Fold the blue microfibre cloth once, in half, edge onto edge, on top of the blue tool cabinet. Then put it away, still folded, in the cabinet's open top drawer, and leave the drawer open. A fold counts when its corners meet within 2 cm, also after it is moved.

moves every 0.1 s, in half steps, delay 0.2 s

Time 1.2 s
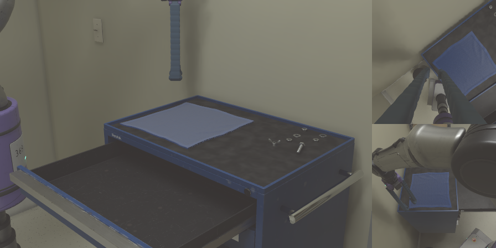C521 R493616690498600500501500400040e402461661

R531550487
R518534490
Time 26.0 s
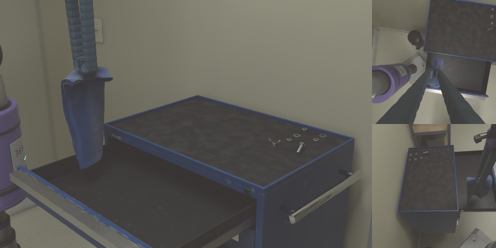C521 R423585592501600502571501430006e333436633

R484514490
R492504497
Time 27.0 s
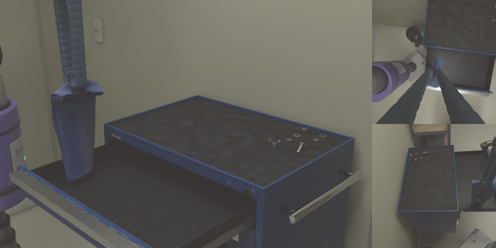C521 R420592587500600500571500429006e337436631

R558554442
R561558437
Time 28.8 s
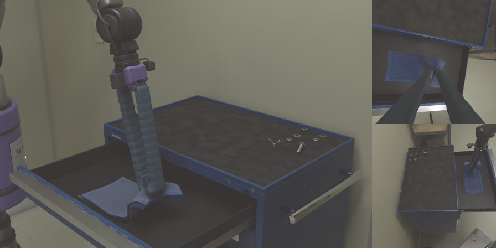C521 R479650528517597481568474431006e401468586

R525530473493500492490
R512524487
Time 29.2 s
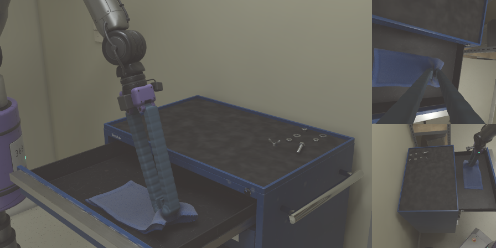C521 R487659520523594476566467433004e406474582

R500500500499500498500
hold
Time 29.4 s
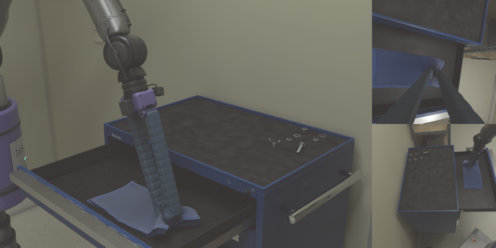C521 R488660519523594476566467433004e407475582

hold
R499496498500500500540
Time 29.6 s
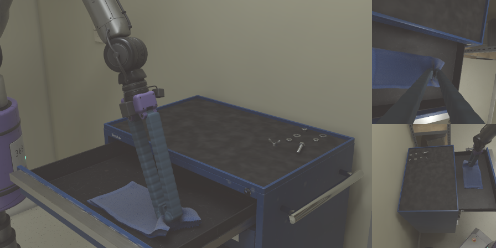C521 R488661519524594476566467433004e407475581

R499496498500500500540
R497496500500500500540
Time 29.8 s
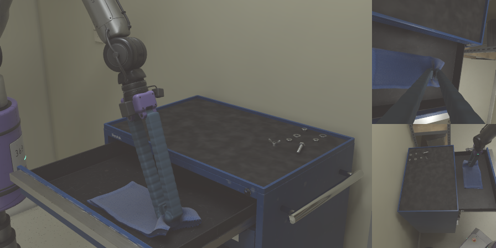C521 R488661520524594476566466433004e407475581

R497496500500500500524
R498486501
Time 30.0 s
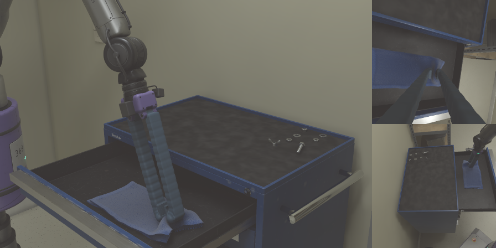C521 R488661519524594476566466433045e407475581

R497474503
R494452508
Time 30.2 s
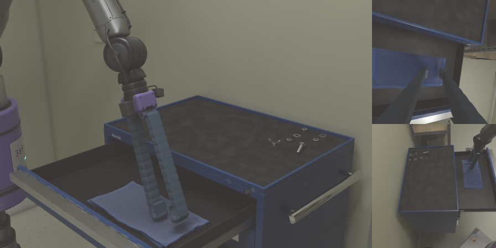C521 R488661519523594476566466433055e406475582

R488434513
R482416526505500506500
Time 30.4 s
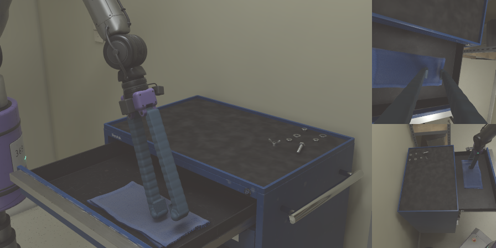C521 R487657520524594476566466433055e404472583

R477410541512500511503
R475412553516500515503
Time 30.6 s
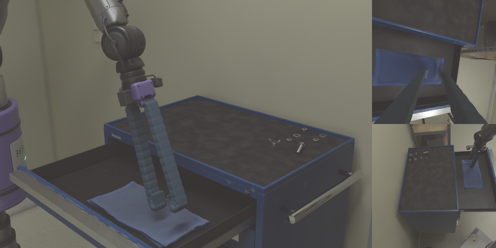C521 R486650521523594476566467433055e400467587

R470416563518498518500
R468416564520498520500
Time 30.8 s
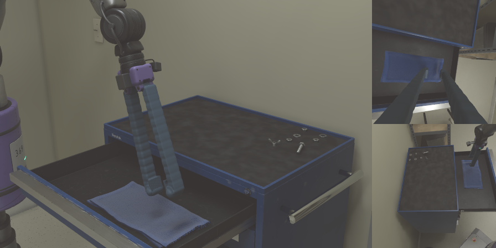C521 R484640526519596480567472431058e396463591

R468420561520500520500
R472428556517500517500
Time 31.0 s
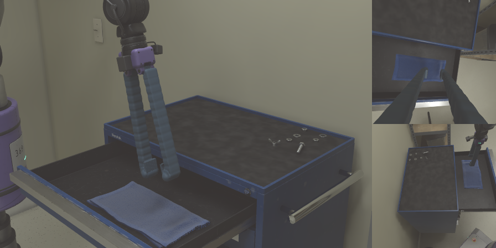C521 R480631533513598486569481431058e393460594

R476438549516500515500
R482456534512500511500
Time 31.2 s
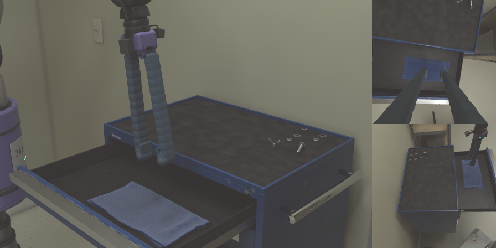C521 R477623539507599492570490430058e391459596

R489472520509500508500
R494486511
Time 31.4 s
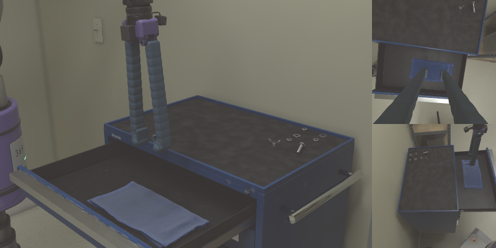C521 R475617544502600497570496429058e391458596

hold
hold
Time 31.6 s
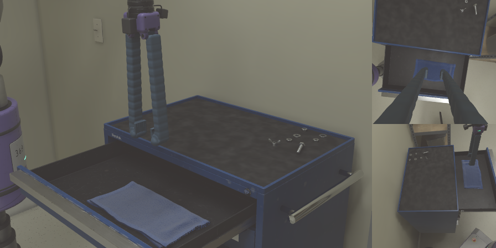C521 R474615545500600499571499429058e391459596

hold
hold
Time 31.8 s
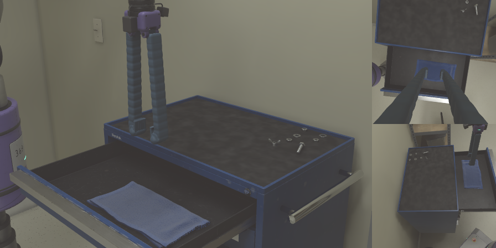C521 R474615546500600499571500429058e391459596

hold
hold
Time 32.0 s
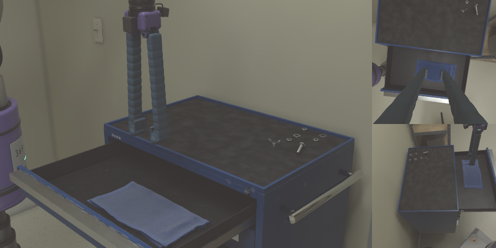C521 R474615546500600500571500429058e392459596

hold
hold
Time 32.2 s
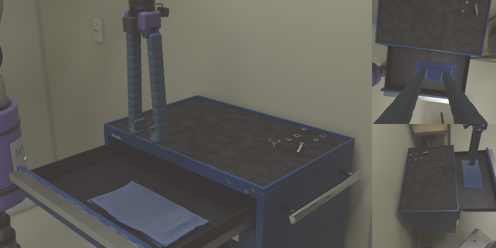C521 R474615546500600500571500429058e392459596

hold
hold
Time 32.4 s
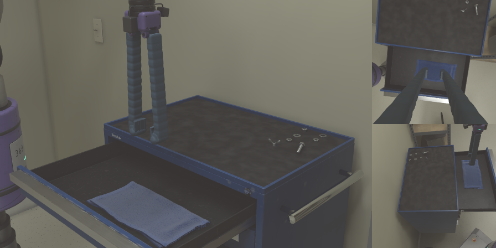C521 R474615546500600500571500429058e392459596

hold
hold
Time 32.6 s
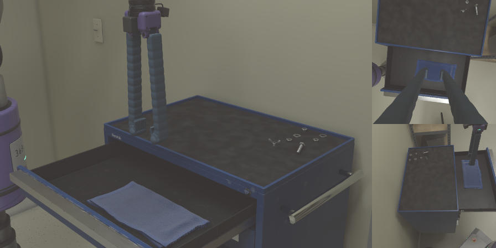C521 R474615546500600500571500429058e392459596

done
